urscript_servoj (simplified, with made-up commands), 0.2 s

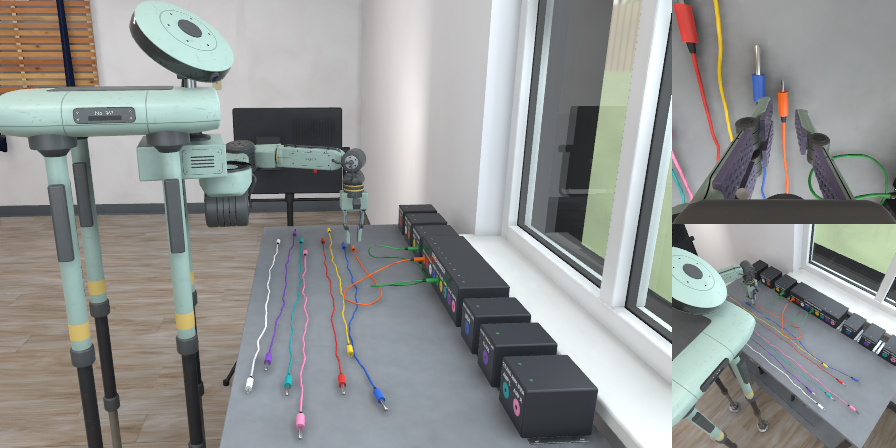R joints -85 100 87 113 -100 -89 -109, 629 209 49, 0 0 -100, 99 -15 0, 23. Torso joints 591. Base. Camera 155 -1431 597, 24 93 -29, 97 -25 0
servoj([-1.4771, 1.7480, 1.5157, 1.9673, -1.7523, -1.5493, -1.9088])
rq_move(206)
set_torso([0.591])
set_base([0.000, 0.000, 0.0000])

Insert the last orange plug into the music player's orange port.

servoj([-1.4736, 1.7278, 1.5573, 1.9826, -1.7171, -1.5173, -1.9480])
